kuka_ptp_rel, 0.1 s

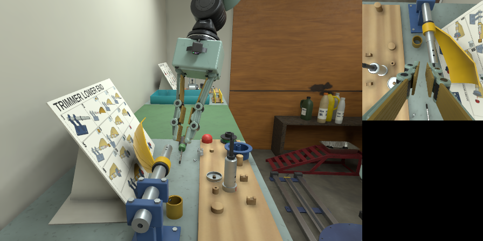R joints -16 43 97 40 30 -95, 877 349 149, 18 39 -90, 97 -25 9, 17. Torso joints 147. Base. Camera 833 904 347, 9 -96 -28, -100 -9 -1

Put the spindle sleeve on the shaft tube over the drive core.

PTP_REL {A1 -0.92, A2 -0.26, A3 -0.12, A4 -4.44, A5 0.15, A6 8.44}
GRIP(21.4)
